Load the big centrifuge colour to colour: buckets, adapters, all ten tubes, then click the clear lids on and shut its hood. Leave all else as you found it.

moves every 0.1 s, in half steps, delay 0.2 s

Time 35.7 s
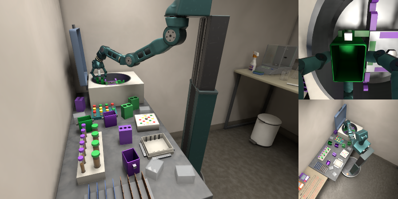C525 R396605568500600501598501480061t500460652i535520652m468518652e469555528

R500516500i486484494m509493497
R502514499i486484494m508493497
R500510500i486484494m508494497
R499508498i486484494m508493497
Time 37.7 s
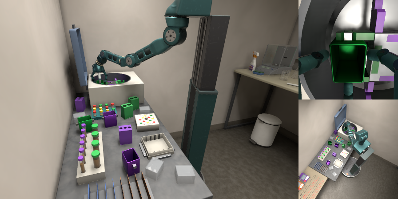C525 R396612568499600502598501479075t500454652i540523652m460523652e469556528

R500472500
R501454497
R505442490500498500500t500499500i501501500m499501500
R512444471500494500500
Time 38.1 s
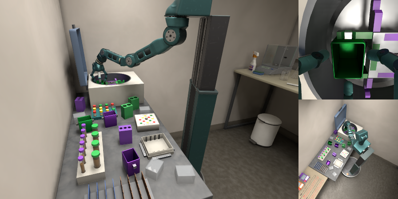C525 R396607568499600502598501479075t500454652i540523652m460523652e469556528

R520454451499490498500
R530468424499486498500
R538480401499482498500i500500501
R548492382501478497500
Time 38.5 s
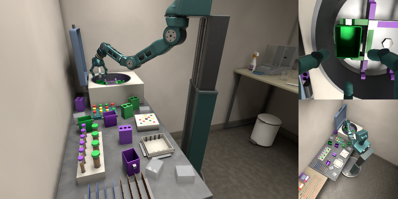C525 R400597559499600502599501486077t500453652i541523652m459523652e471562524

R550498375501476497500
R552504370499474498500
R549510369499474496500
R550516371499474496500
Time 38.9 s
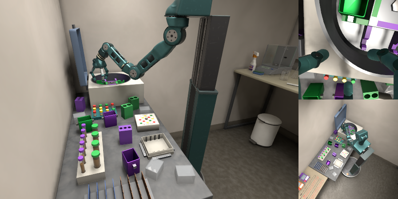C525 R409596537499600503600501500077t500453652i541524653m459523652e476573514

R550522371497474497500
R549528373497476499500
R549534373497476499500
R547540374497476499500
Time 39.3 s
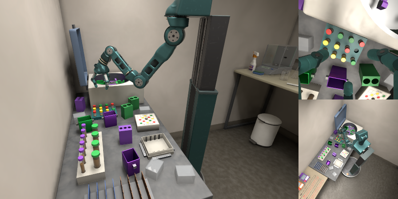C525 R420599511499600502598500518077t500453652i541523653m459523652e484583502

R547546378496476500500
R542550393496480500500
R534556411497482499500
R523560439497488499500
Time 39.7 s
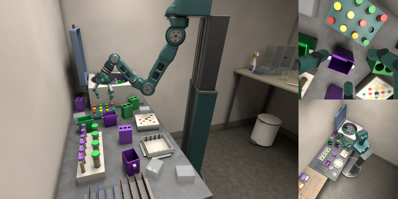C525 R430607485499600501594500535077t500453652i541523653m459523652e496591490

R514560464497492499500
R506550483
R502536493
R500520500
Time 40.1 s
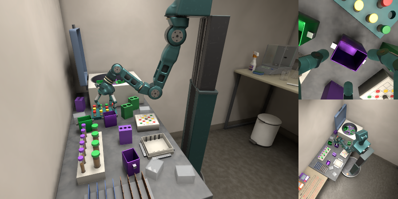C525 R434619474500600500591500542077t500453652i541523653m459523652e506595486

hold
hold
hold
R500506500
R500514500
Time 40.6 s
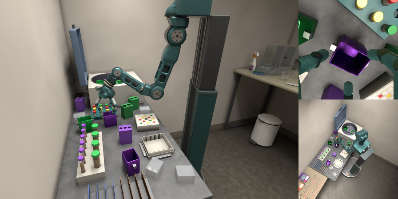C525 R434623474500600499591500542077t500453652i541523653m459523652e509595486

R502524499503500501500
R502530499
R500528500
R498520501t500503501i497499500m502499501
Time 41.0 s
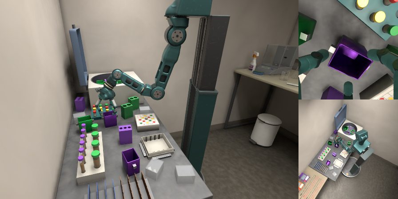C525 R434627474500600500591500542077t500453652i541523653m459523652e510596486

R500510500t500505501i496497500m504498501
Rt500505500i495497500
Rt500506500i495497500m504497500
R500500500t500506500i495497500m505497500
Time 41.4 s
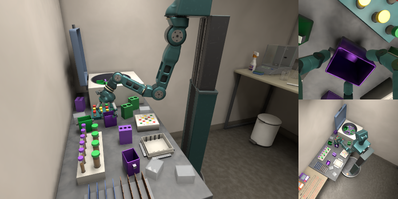C525 R434630474499600501591500542069t500457653i537521653m462522653e512596486

Rt500505500i499500500m501499500
Rt500505498i493496498m506496498
Rt500509497i486492496m513492496
R500498500t500513496i481489494m519489494
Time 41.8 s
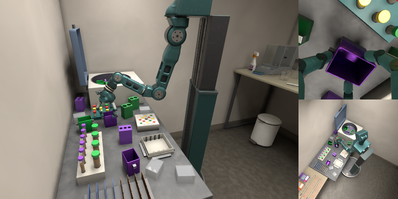C525 R434630473499600501591501542065t500461653i536521653m463521653e512596486

R500488500
R500474500m518490495
R499454503t500511497m518490495
R498436507i482490494m518490495
R494420524500502500500i482490494m518491495
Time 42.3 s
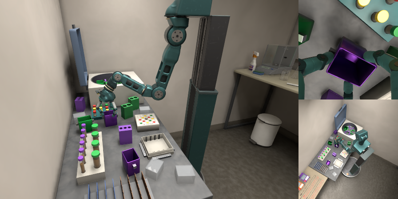C525 R434628474499600501591500542061t500463652i534520652m465520652e511596486

R491412542499504498500
R484408564499506498500
R480406581500508500500
R478408591500508500500
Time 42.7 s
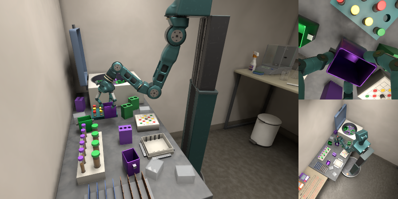C525 R433613478499600500591501541061t500463652i534520652m465520652e504594487

R477412595498508501500i482491494m518491495
R475418600499508503500i482491494m518491495
R475424605500508504500i482491494m518491495
R474434609500508504500i482491494m518491495
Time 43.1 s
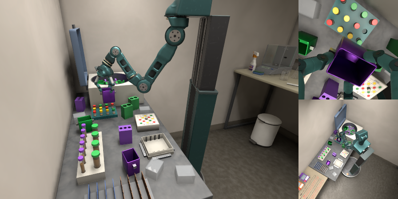C525 R429594496499600499593501536061t500463652i534520652m465520652e489587495

R476446615498508505500i482491494m518491495
R484460618i482491494m518492495
R496472620503502501500i481491494m518492495
R506488614503498497500i481491494m519492494
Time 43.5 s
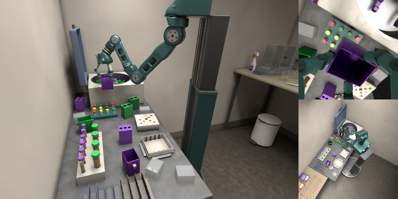C525 R423580521495600498595505530061t500463652i534520652m465520652e478575514

R511500605504498494500i481491494m519492494
R514514589504498494500i481492494m519492495
R511526571503498497500i481492494m519492495
R506540549i481492494m519492495
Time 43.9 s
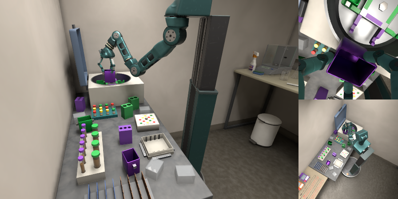C525 R423578542498600499595503531061t500463652i534520652m465520652e478570523

R502548532i481492494m519492494
R500544517i481492494m519492494
R500530506i481492494m519492494
R500516500i481492494m519492495
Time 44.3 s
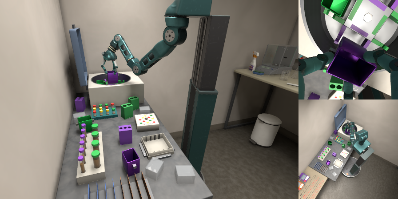C525 R425586554499600500595501532061t500463652i534520652m465520652e482570528

Ri481492494m519493495
Ri481492494m519493495
Ri481492494m519493494
Ri481492494m519493494
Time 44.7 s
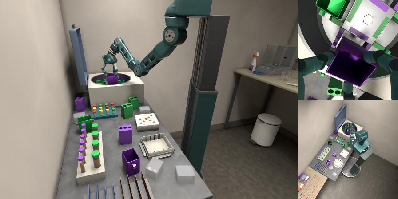C525 R424590555499600500595501531061t500463652i534520652m465520652e483572527

Ri481493494m519493495
R500500500499500498500i481493494m519493495
R497504499i481493494m519493495
R496508500499500498500i480493494m519493495
R497512499i480493494m519493495
R500514500i480493494m519493494
R502514499i480493494m520493494
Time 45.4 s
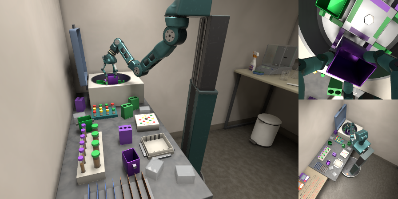C525 R424591555500600500595500531061t500463652i534520652m465520652e483572527

R502516499i480493494m520493494
R502522499i480493494m520494494
R500530500i480493494m520494494
R500536500t500510497i480493494m520494494
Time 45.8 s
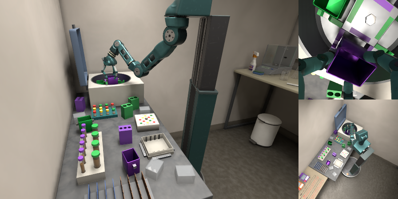C525 R424595555500600500595500531061t500463652i534520652m465520652e484573526

R500538500i480493494m520494495
R500538500i480493494m520494495
R500532500i480493494m520494495
R500526500i480493494m520494495
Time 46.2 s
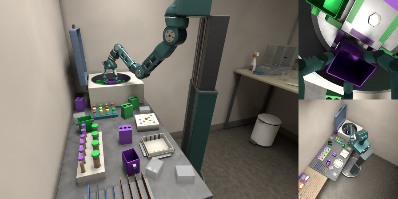C525 R424602555500600500595500531061t500463652i534520652m465520652e486576524

R500520500i480493494m520494495
R500516500i480493494m520494495
R502512499i480493493m520494494
R502510499i480493494m520494495
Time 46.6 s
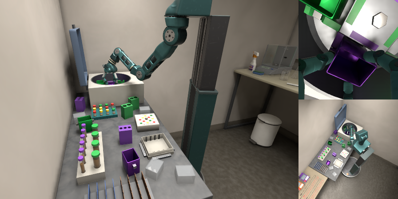C525 R424608555500600500595500531061t500463652i534520652m465520652e488578523

R500506500i480493494m521494494
Ri480493494m521494494
Ri480493494m521494494
Rt500509498i480494494m521494494
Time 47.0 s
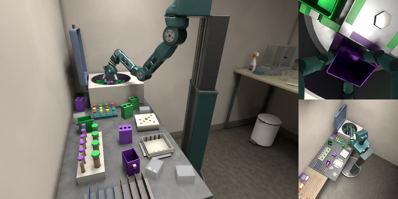C525 R424611555500600500595500531061t500463652i534520652m465520652e488578522

Ri480494494m521494494
R500500500t500505499i490497498m511497498
Rt500501500i499500500m501500500
Rt500499500i501500500m499500500
Rt500498500i501501500m499501500
Rt500498500i501501500m499501500
Rt500497500i502501500m498501500
Rt500494500i504502500m496502500
hold
Rm499501500
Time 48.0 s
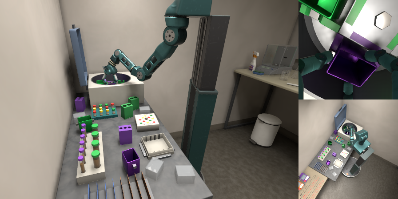C525 R424611555500600500595500531070t500458652i538522652m461523653e488578522

hold
R502492499t500499500
R502480499
R501464497
R498446494500498500500
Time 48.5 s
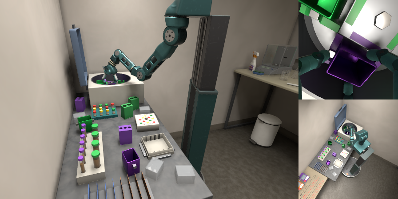C525 R424610555500600500595500531074t500455652i540523652m460523653e488578522

R495442483500494500500t500498500i501501500m499501500
R492448462500486500500
R488462438500478500500
R483474414500470500500
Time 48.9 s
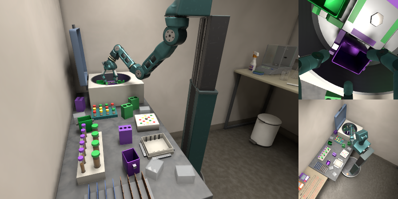C525 R424601553500600500594500533075t500454652i540523652m460523653e486576524

R479488392500462500500
R474498375500456500500
R473508367500452500500
R472514365500450500500
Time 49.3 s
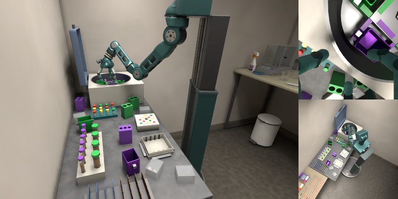C525 R421595537500600500586500552077t500453652i540523652m459523652e482576518

R471518365500450500500
R469522368500452500500
R468526369498452501500
R468530369498452501500
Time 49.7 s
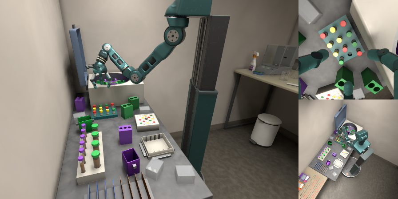C525 R415597509500600501563499578077t500453652i540523652m459523652e478577505

R466532371498452501500
R468536375500454500500
R470540385498458501500
R476548400498464501500
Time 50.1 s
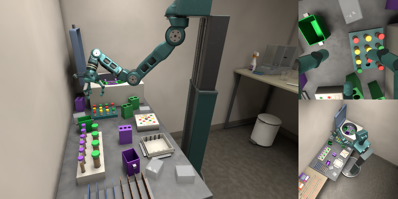C525 R409604481499600501532499595077t500453652i540523652m459523652e473576493

R481554426498472501500
R488558453500482500500
R493554477498490501500
R498542490
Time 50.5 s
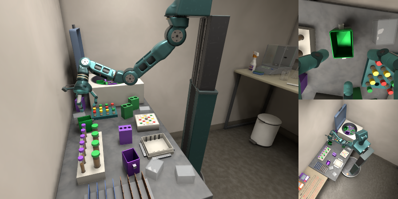C525 R403615459500600501504499600077t500453652i540523652m459523652e468570482

R499526498
R501512502
hold
hold
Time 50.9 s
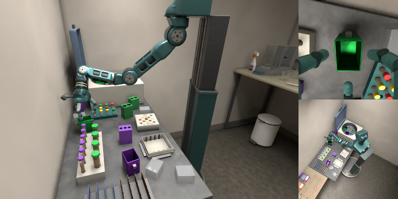C525 R403622457500600500501500600077t500453652i540523652m459523652e469571481

hold
R500508500
R500516500500502500500
R502526499
R502530499
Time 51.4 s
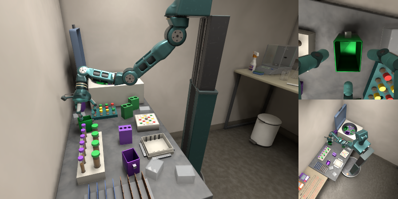C525 R403623457499600500502500600077t500453652i540523652m459523652e469571482

R500528500
R500520500t500502500i498499500m502499500
R500510500t500505500i496498500m504497500
Ri496498500
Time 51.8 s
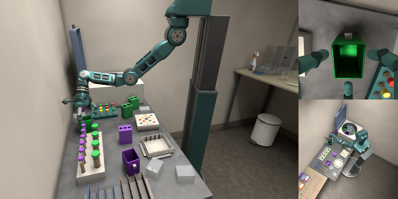C525 R403629457499600500502500600077t500453652i540523652m459523652e469571482

Rt500505500i496498500m504497500
Rt500504500i496498500m504497500
Rt500504500i496497500m504497500
Rt500499500i501500500m501499500
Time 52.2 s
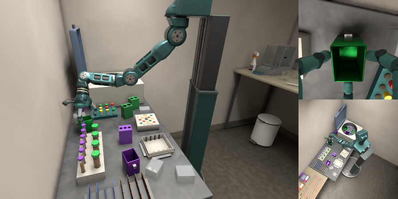C525 R403630457499600500502500600067t500458652i537521652m464521653e469571482

Rt500505499i493496498m506496498
Rt500510497i487492496m513493496
Rt500515496i482489494m517490494
R500498500i483490495m516491495
R500488500t500513497
R501474502i483490495
R500452504500502500500m513492496
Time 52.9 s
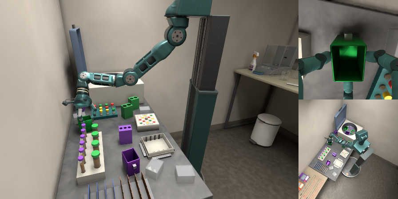C525 R403630457499600500502500600061t500460652i535520652m468518652e470572482

R502436510500506500500
R506422526500514500500
R512414547499522498500
R519412570499532498500
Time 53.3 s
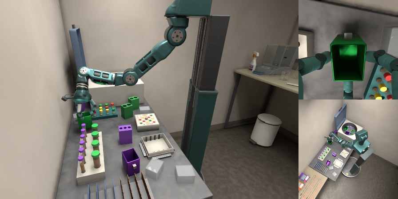C525 R403622458499600500504500600061t500460652i535520652m468518652e470572482

R523414590502542499500i484489495
R527418601502548499500i484489495
R526420604500550500500i484489495
R525424606500552500500i484489495
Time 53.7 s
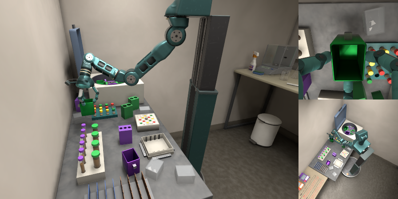C525 R406604471500600500526500597061t500460652i535520652m468518652e471574488

R524428609500554500500i484488495
R521434614499556503500i484488495
R521442619498556505500i484488495
R526456621498554505500i484488495
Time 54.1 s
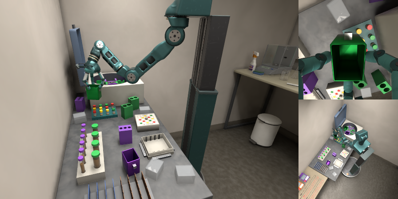C525 R411589493499600500559501581061t500460652i535520652m468518652e472574499

R531468623499552503500i484488495
R537482625499548498500i484488495
R540490624500544496500i485488495
R547496624502542495500i485487495
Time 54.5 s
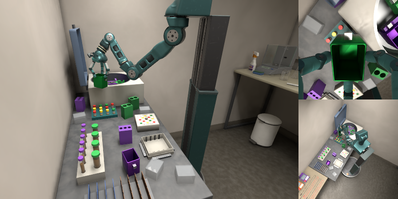C525 R416579518496600498586505552061t500460652i535520652m468518652e474572512

R552496621502540495500i485487495
R556494620500538496500i485487495
R555494618501538497500i485487495
R551500618501538497500i485487495
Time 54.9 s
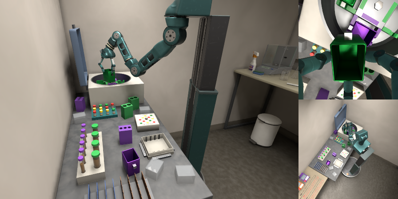C525 R425578544498600499597502523061t500460652i535520652m468518652e479570524

R547508615502538499500i485487495
R540518602502534499500i485486495
R533526584502526499500i485486495
R521536558503518501500i485486495
